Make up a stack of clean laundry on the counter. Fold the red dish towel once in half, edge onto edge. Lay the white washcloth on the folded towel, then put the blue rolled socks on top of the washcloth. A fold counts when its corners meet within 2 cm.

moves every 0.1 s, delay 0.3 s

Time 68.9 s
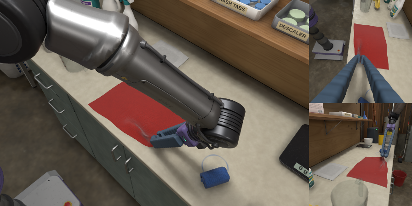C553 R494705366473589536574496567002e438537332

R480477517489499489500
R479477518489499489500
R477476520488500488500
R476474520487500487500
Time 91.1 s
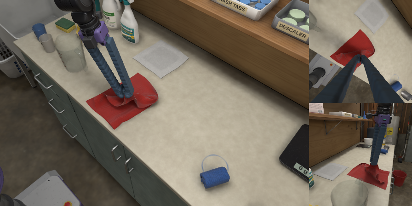C553 R464697416525596488596474490001e391504389

R503491509489492497500
R501496502
hold
R499498498501499500500
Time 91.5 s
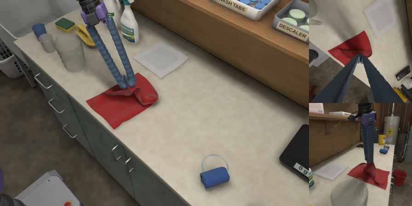C553 R466693421532591472595469509001e386510404

hold
R499499500
hold
hold
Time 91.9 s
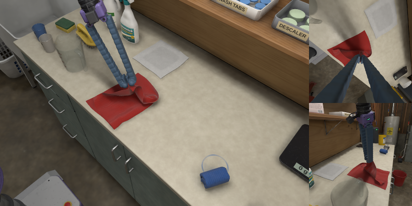C553 R466693421533590473594469511001e386510404

hold
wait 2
R497503506494495501500
R495508513487489501500
R495512519482485501500
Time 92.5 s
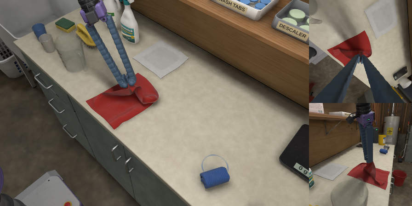C553 R466693421533590473594469511001e386510404

R495512520481484501500
R496512519482483501500
R497513520483483501500
R498515520483483501500
